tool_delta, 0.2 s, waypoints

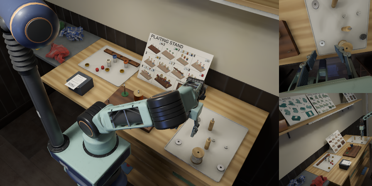R 206 963 724, -1 100 2, 84 2 -54, 72. Base. Camera 1103, -1 71 71, 100 1 0

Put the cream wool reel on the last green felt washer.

R480556503499499500500 B500500500
